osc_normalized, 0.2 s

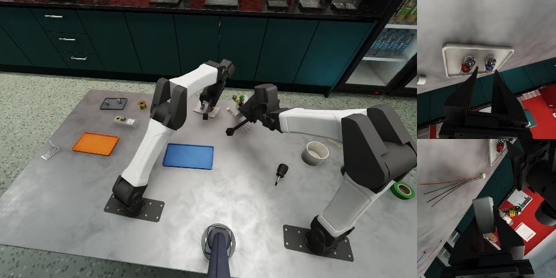R 488 -22 957, 83 27 -49, 14 74 66, 24. L 572 150 887, 47 29 -84, 10 92 37, 32. Camera -86 13 1488, 60 11 -79, 18 -98 0

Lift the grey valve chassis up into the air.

[0.000, 0.000, 0.000, 0.000, 0.000, 0.000, 0.64, -0.002, 0.067, -0.086, 0.024, 0.007, 0.009, 0.16]
